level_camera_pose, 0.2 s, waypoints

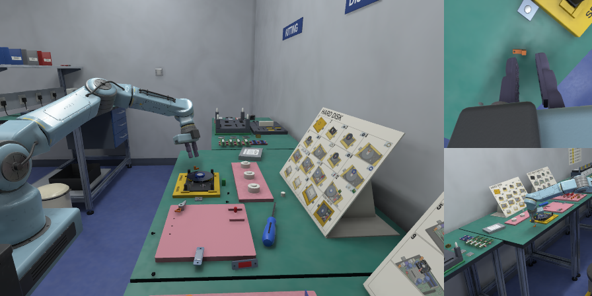R -112 334 1034, 27 89 -37, -68 -10 -73, 20. Base. Camera 1219, 0 29 96, 100 0 0
R472584509527589463432490427020 B500500500

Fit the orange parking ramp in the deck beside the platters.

R472583509517596477474481405020 B499500500
